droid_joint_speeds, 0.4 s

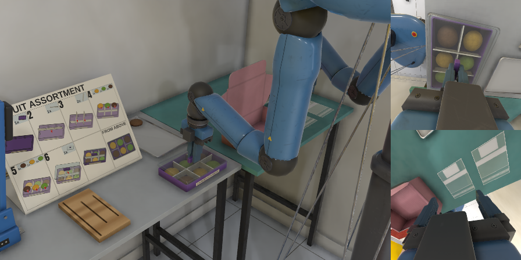R joints 3 21 92 0 -112 -3, 578 -239 127, 0 0 -100, 0 -100 0, 94. L joints 12 -4 112 -2 -103 97, 430 292 59, 4 5 -100, 94 33 6, 11. Torso joints 728. Base. Camera -625 843 849, 77 -40 -50, -45 -89 3

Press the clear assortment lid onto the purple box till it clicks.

[0.00, 0.00, 0.00, 0.00, 0.00, 0.00, 0.00, 0.05, 0.06, -0.10, 0.06, -0.04, -0.02, 1.00, 0.000, 0.000, 0.000, 0.000]
